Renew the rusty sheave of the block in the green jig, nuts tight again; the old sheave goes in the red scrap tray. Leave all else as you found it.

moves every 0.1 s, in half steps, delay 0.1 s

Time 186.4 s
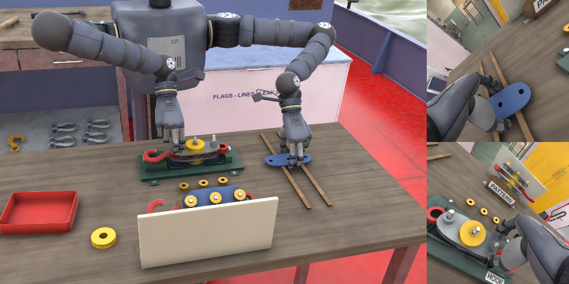C532 R477663501500600500525500403035t515522624i524571625m507571625r490540566l479539560e407580491 L561677510500600498476502597068t515495625i524412626m506412626r490458557l478459552e596613603

Re502498500 L494444502r500501504l500501502e500478502
L484436501r500500504l501502504e500478500
L464434502r500500502e499482486
L450434503r500500502e497476476
L444440503r500500502l500500502
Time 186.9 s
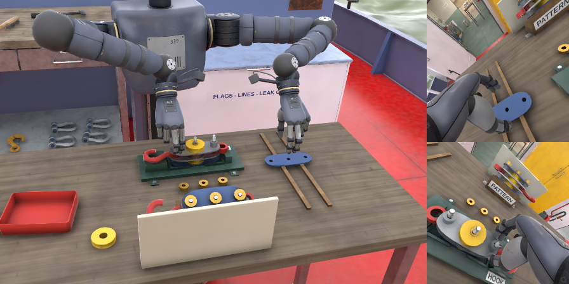C532 R478663501500600500524500403035t515522624i524571625m507571625r490540566l479539560e408580491 L556661510500600498476502597071t515496624i524411626m506410625r490459564l479461558e596609603

L446446503
L458458502r500501501
L472472502
L486486501
hold
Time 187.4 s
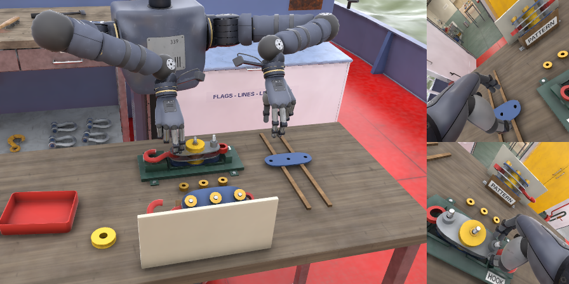C532 R477663501500600500524500403035t515522624i524571625m507571625r490540566l479539560e408580491 L545650511500600498476502597071t515496624i524411626m506410625r490460566l478461559e595603595

hold
hold
Rt500504500i500495500m500495500
hold
Ri500495500m500495500
Rt500503500i500495500m500495500
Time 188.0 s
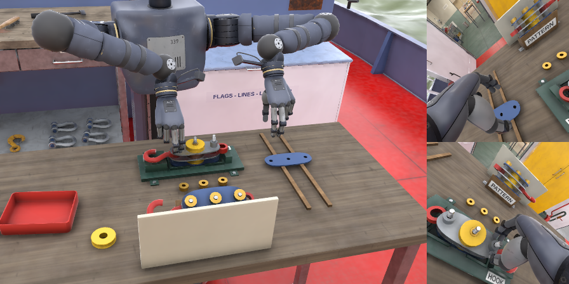C532 R477663501500600500524500403027t515525624i524567625m506567625r490540566l479539560e408580491 L545650511500600498476502597071t515496624i524411626m506410625r490460566l478461559e595603595

Rt500503500i500495500m500495500
Ri500495500m500495500
Rt500503500i500495500m500495500
Rt500503500i500495500m500495500
Rt500499500i500499500m500494500
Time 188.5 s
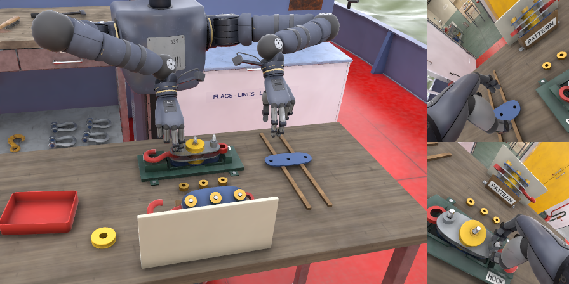C532 R477663501500600500524500403017t515528624i524560626m507560626r490540566l479539560e408580491 L545650511500600498476502597071t515496625i524411626m506410625r490460566l478461559e595603595

Rt500503499i500498499m500499499
Rt501508498i499497498m500498498r500500498l500500498
Rt501511497i499495498m499497497r500500497
R500498500t500508498i499496499m499497498r500500497l501500497
R500494500r500500497
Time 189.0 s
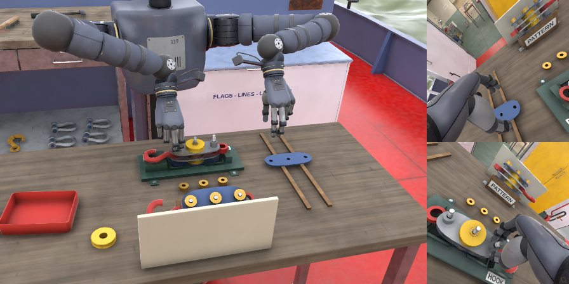C532 R477663501500600500524500403015t515529624i524560625m506559625r490540564l478539558e408580491 L545650511500600498476502597071t515496625i524411626m506410625r490460566l478461559e595603595

R500492500t500507499i499495499m500497499r500500497l501501498
Rr500500497l500500498
hold
Rr500500497l500500498
hold
R500490500r500501498l500501498
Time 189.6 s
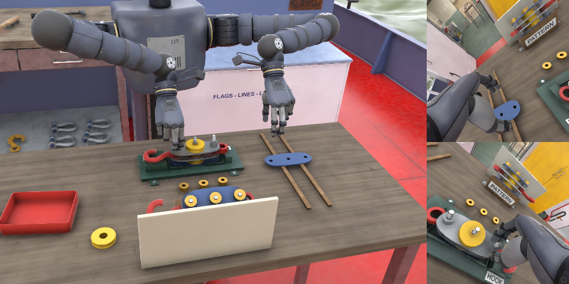C532 R477662501500600500524500403015t515529624i524559626m506559625r490540560l479540555e407579491 L545650511500600498476502597071t515496624i524411626m506410625r490460566l478461559e595603595

R500476500
R500460500
R500448500r500501499l500501499
R498448494
R495462482
